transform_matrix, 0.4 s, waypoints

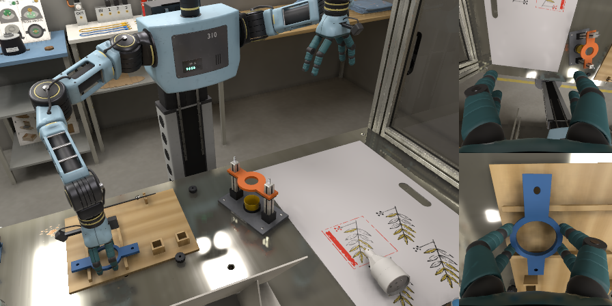R 471 -483 31, -1 0 -100, -99 12 1, 66, tips 20 -39 130, 19 42 131, -19 42 131, -19 -40 131. L 481 214 406, 0 0 -100, 0 -100 0, 112, tips 19 66 131, 19 -66 131, -19 -66 131, -19 66 131. Base. Camera 1202 -488 794, -73 38 -57, 49 87 -4
right matrix: -0.125 -0.992 -0.005 0.471 -0.992 0.125 -0.002 -0.483 0.003 0.005 -1.000 0.031; gripper: 0.066; thumb: 0.020 -0.039 0.130; index: 0.019 0.042 0.131; middle: -0.019 0.042 0.131; ring: -0.019 -0.040 0.131
left matrix: 1.000 0.000 -0.002 0.481 0.000 -1.000 0.001 0.214 -0.002 -0.001 -1.000 0.406; gripper: 0.112; thumb: 0.019 0.066 0.131; index: 0.019 -0.066 0.131; middle: -0.019 -0.066 0.131; ring: -0.019 0.066 0.131
base: 0.000 0.000 0.000

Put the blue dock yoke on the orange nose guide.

right matrix: -0.263 -0.965 -0.005 0.474 -0.965 0.263 -0.003 -0.427 0.005 0.004 -1.000 0.079; gripper: 0.051; thumb: 0.019 -0.018 0.127; index: 0.019 0.008 0.124; middle: -0.019 0.008 0.124; ring: -0.019 -0.009 0.124
left matrix: 1.000 0.000 -0.003 0.481 0.000 -1.000 0.001 0.214 -0.003 -0.001 -1.000 0.407
